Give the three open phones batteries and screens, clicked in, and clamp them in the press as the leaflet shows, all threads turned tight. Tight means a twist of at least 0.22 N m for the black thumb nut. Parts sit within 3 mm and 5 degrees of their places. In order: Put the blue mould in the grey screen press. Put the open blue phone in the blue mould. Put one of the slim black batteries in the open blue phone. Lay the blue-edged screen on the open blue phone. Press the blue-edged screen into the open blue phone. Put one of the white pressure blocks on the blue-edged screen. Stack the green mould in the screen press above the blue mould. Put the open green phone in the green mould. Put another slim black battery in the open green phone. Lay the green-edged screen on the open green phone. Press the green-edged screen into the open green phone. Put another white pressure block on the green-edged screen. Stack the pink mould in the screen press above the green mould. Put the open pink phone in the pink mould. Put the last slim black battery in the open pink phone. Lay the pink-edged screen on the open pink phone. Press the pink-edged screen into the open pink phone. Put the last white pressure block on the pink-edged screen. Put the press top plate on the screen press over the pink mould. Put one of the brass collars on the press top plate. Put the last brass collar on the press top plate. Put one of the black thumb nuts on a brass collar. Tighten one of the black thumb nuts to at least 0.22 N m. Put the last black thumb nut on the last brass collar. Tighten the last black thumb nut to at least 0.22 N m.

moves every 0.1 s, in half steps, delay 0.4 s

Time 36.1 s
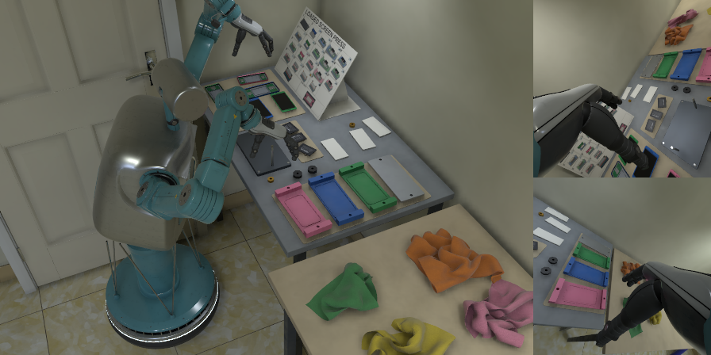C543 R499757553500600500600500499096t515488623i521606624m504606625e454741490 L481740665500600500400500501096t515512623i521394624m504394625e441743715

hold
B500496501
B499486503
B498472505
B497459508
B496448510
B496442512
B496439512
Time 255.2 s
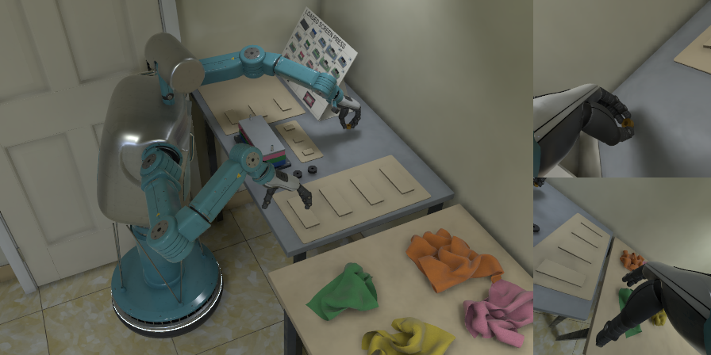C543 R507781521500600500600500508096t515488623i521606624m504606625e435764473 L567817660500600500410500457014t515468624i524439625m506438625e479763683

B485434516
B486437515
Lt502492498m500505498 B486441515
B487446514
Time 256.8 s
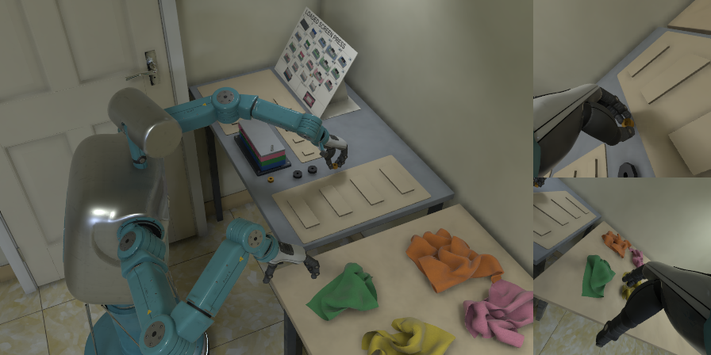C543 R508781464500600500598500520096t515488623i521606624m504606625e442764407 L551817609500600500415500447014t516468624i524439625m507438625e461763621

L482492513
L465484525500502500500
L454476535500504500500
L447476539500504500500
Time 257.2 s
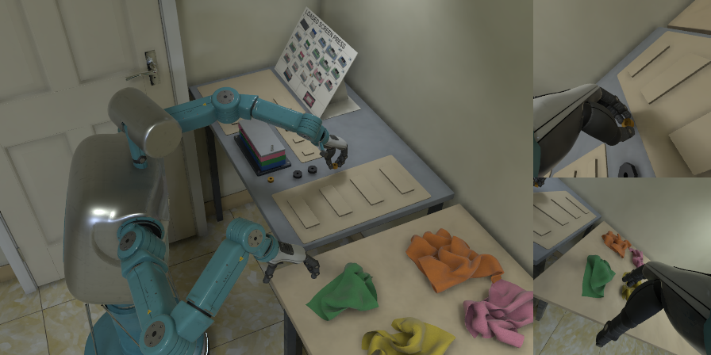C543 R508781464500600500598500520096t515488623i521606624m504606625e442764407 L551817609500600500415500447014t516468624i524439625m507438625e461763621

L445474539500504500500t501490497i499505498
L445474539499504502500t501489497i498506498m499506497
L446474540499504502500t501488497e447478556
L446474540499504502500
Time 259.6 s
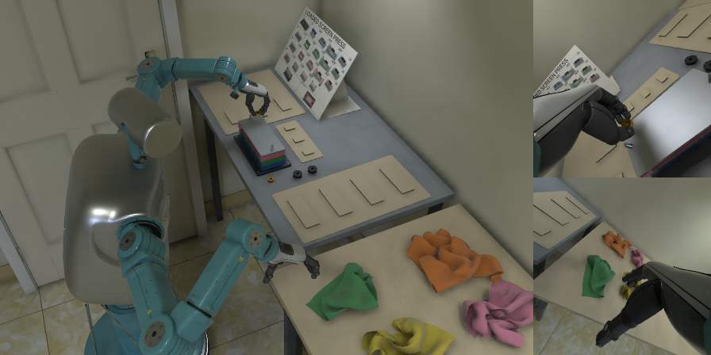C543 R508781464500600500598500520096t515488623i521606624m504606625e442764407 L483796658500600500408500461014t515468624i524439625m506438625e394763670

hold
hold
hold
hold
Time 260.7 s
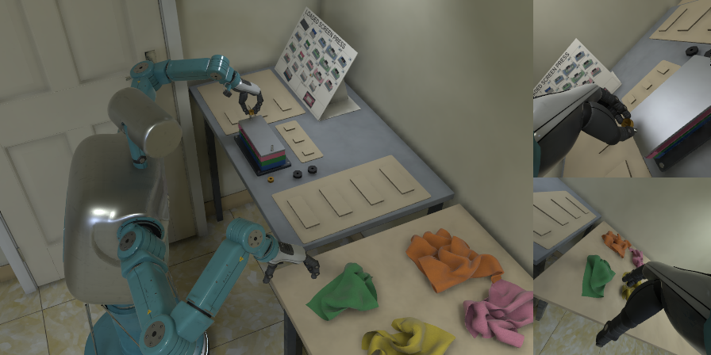C543 R508781464500600500598500520096t515488623i521606624m504606625e442764407 L478798662500600500408500461014t515468624i524439625m506438625e387767671

L499508502
L500508500
L500506500
L500506500
L500506500
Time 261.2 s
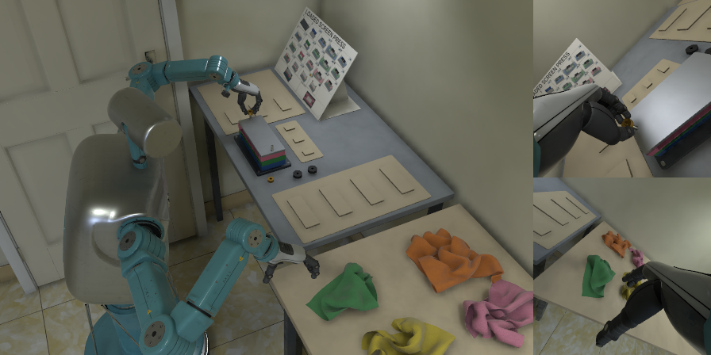C543 R508781464500600500598500520096t515488623i521606624m504606625e442764407 L477799663501600500407501462014t515468624i524439625m506438625e385768671

hold
hold
hold
L500510500
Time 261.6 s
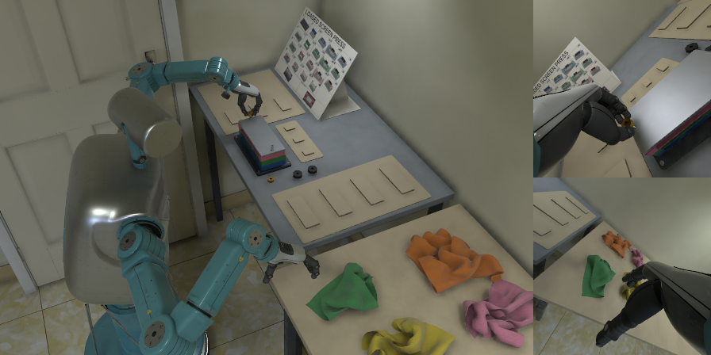C543 R508781464500600500598500520096t515488623i521606624m504606625e442764407 L477800663500600500407500462014t515468624i524439625m506438625e385768671

L500518500
L500520500
L500518500
hold
L500504500
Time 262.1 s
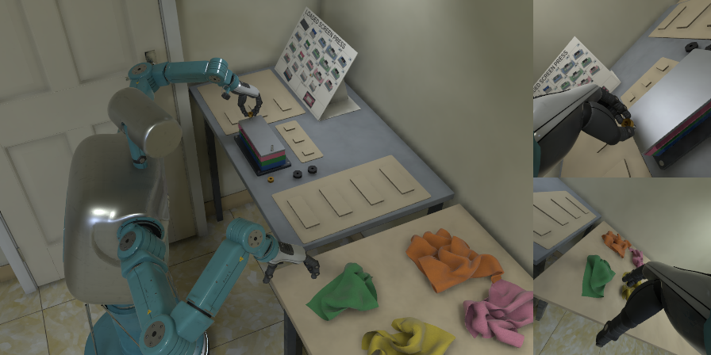C543 R508781464500600500598500520096t515488623i521606624m504606625e442764407 L477802663500600500407500462014t515468624i524439625m506438625e385769671

hold
hold
Lt500496499i499502499m500502499
Lt501500500i500501500m500501500
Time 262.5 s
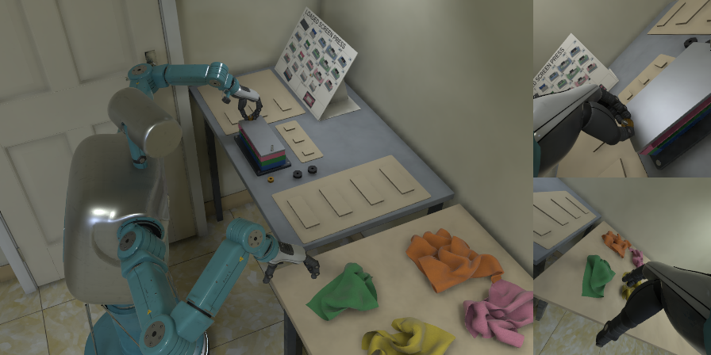C543 R508781464500600500598500520096t515488623i521606624m504606625e442764407 L477805663500600500407500462014t515468624i524439625m506438625e384769671

Lt500501500i500499500m500499500
Lt500501500i500498500m500498500
Lt500502500i500497500m500497500
Lt500503500i500497500m500497500
Lt500507500i500492500m500493500
hold
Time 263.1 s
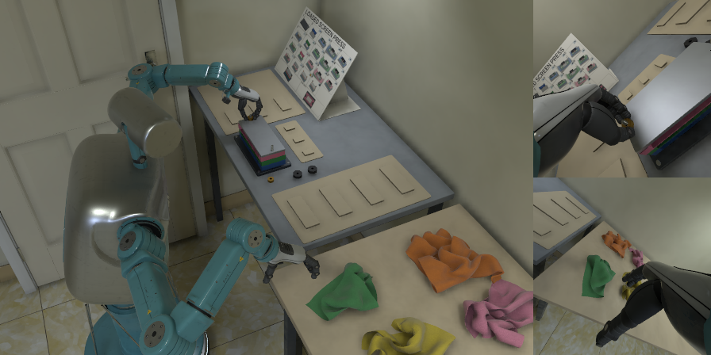C543 R508781464500600500598500520096t515488623i521606624m504606625e442764407 L477805663500600500407500462016t515470624i524439626m506438625e384769671

hold
Lt500502500
hold
hold
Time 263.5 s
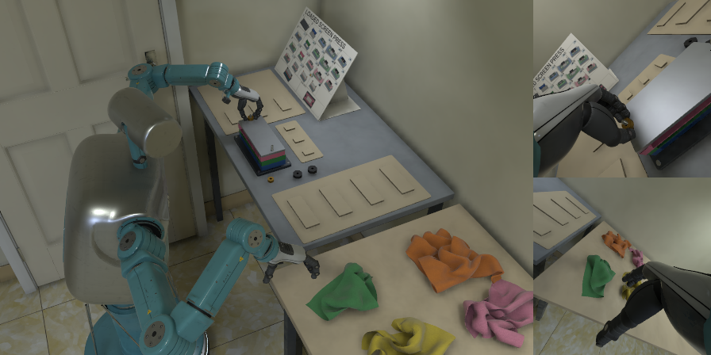C543 R508781464500600500598500520096t515488623i521606624m504606625e442764407 L477805663500600500407500462025t515473624i524434625m506433625e384769671

L500498500
L500494500
L500488500
L500480500
L500474500
L500470500
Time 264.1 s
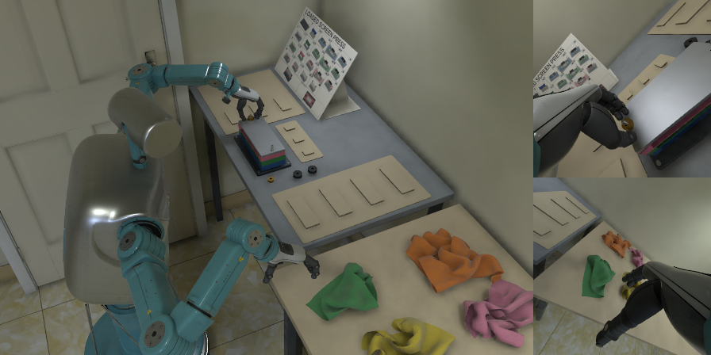C543 R508781464500600500598500520096t515488623i521606624m504606625e442764407 L477805663500600500407500462033t515477624i524429625m506429625e384769671

L500476500
hold
hold
hold
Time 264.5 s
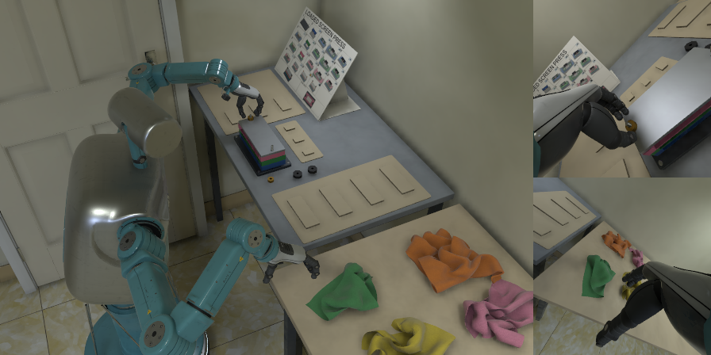C543 R508781464500600500598500520096t515488623i521606624m504606625e442764407 L477801663500600500407500462033t515478624i524429625m506429625e385768671

L504492488t500501500i500499500m501499500
L509484473
L514484449
L520492429
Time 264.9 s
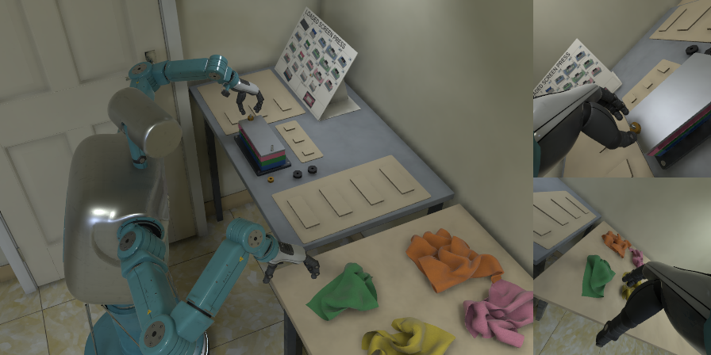C543 R508781464500600500598500520096t515488623i521606624m504606625e442764407 L477798663500600500407500462033t515478624i524429625m506429625e385768671

L527498411e552468495
L529500401e563460489
L529500396e570456486
L531500397
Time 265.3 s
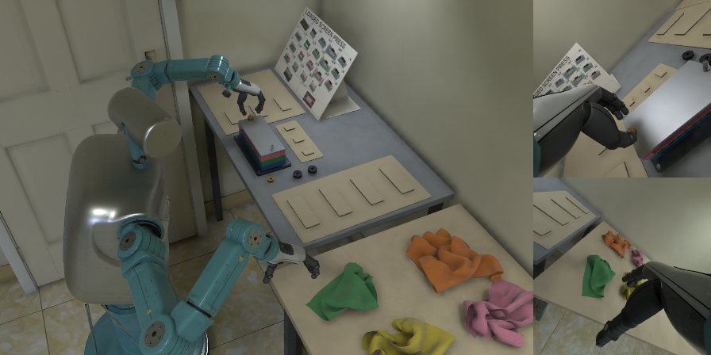C543 R508781464500600500598500520096t515488623i521606624m504606625e442764407 L479796656500600500407501462035t515478624i524428625m507428625e391765671

L531498397
L528500398
L525502410
L520502428e561470463
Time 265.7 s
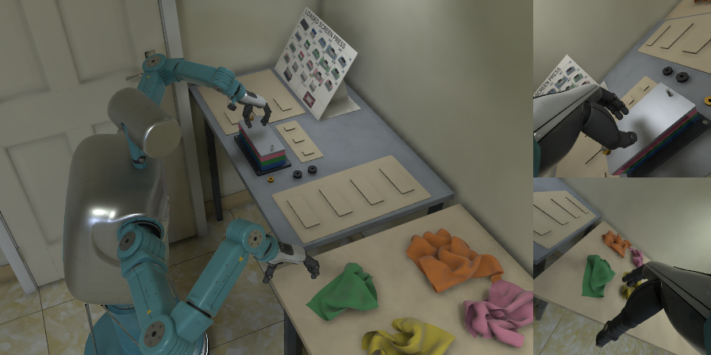C543 R508781464500600500598500520096t515488623i521606624m504606625e442764407 L486796635500600501407500462035t515478624i524428625m507428625e406756668

L514510449
L512522463
L510546471
L507568472
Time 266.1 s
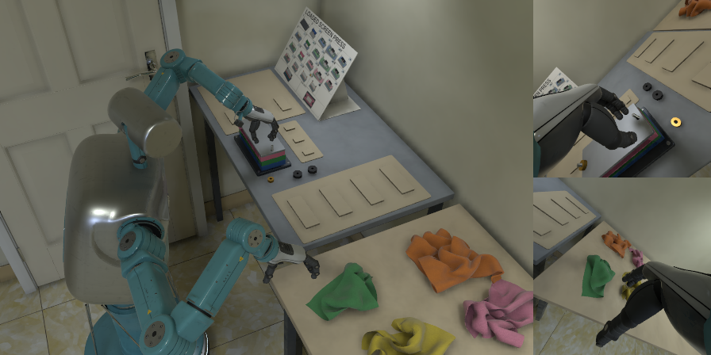C543 R508781464500600500598500520096t515488623i521606624m504606625e442764407 L491796617500600501407500462035t515478624i524428625m507428625e419751662

L507578472
L506578474500498500500
L506564479e529518487
L505546485
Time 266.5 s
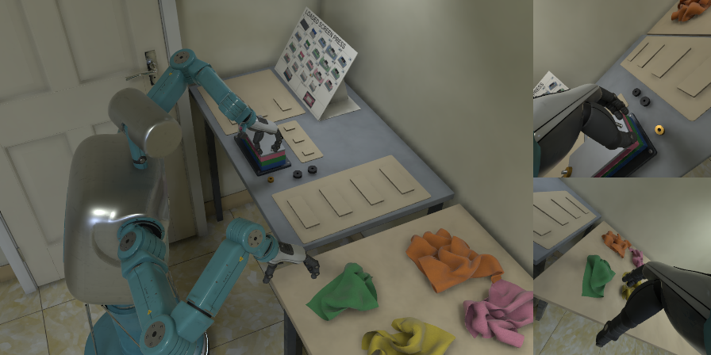C543 R508781464500600500598500520096t515488623i521606624m504606625e442764407 L494801608500600500407500462035t515478624i524428625m507428625e427749658

L501524494
hold
L500500500
hold
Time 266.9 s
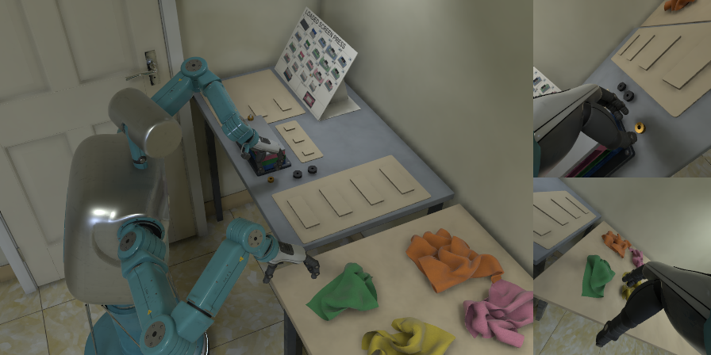C543 R508781464500600500598500520096t515488623i521606624m504606625e442763407 L495817602500600501408500461035t515478624i524428625m507428625e435755654

hold
hold
L503514504
L502526505497502501500
L500532504
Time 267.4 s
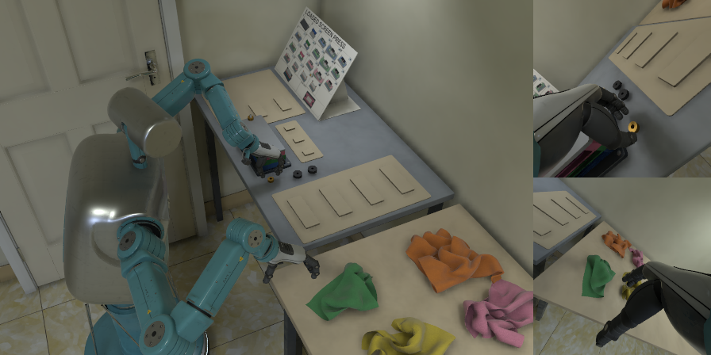C543 R508781464500600500598500520096t515488623i521606624m504606625e442763407 L495819601500600500408500461035t515478624i524428625m507428625e436756654

L500528504
L500518500
hold
hold
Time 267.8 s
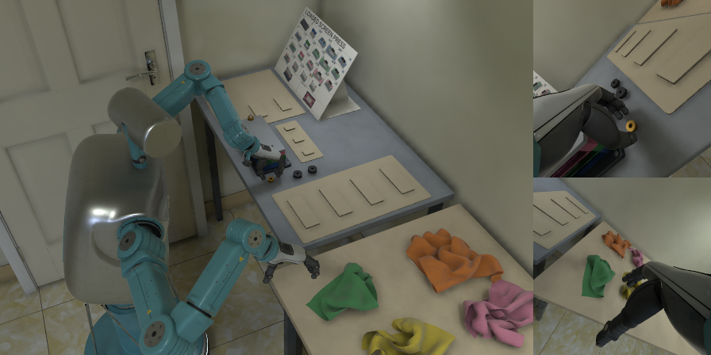C543 R508781464500600500598500520096t515488623i521606624m504606625e442763407 L496823602500600499408499462035t515478624i524428625m507428625e436758654

hold
Lt500494500i500506500m500505500
Lt500488500i500511500m500511500
Lt500488500i500512500m500512500
Lt500497499i500502499m499501499
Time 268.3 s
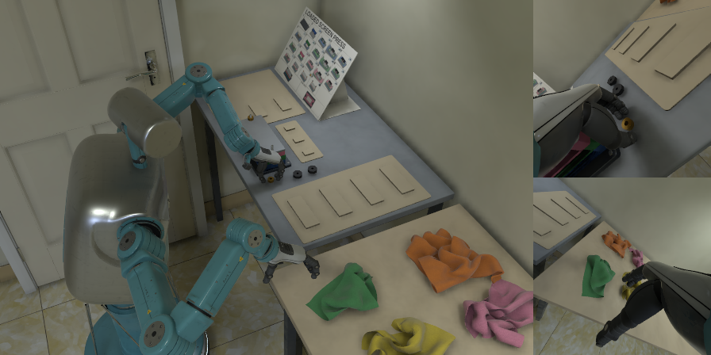C543 R508781464500600500598500520096t515488623i521606624m504606625e442763407 L496826602500600499407500462035t515478624i524428625m507428625e436760655

Lt501493498i499503499m499502499
Lt501488496i499505498m499504498
L500498500t501491498
L500496500t500494499
